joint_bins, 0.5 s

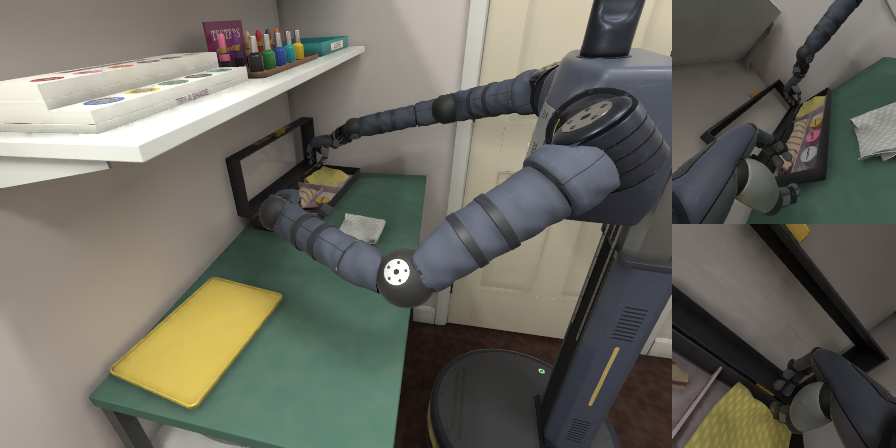R joints 69 37 -78 46 38 -26 41, 802 -397 543, 36 -14 -92, 92 -7 38, 14, tips 15 32 124, 24 61 125, 6 62 125, -10 41 65, -22 39 59. L joints 50 24 -43 66 100 -52 -61, 663 56 560, 19 -46 -87, -33 80 -50, 30, tips 15 -24 124, 23 -69 126, 6 -69 125, -10 -40 66, -21 -39 60. Torso joints 686. Base. Camera 242 798 1021, 33 -80 -50, -94 -35 -6

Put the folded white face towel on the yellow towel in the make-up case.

125 152 130 176 112 109 148 37 128 128 128 128 128 128 128 128 128 128 127 128 128 128 128 128 128 128 128 128 128 128 81 128 128 128 128 128 128 128 128 128 128 128 128 128 128 128 128 128 128 128
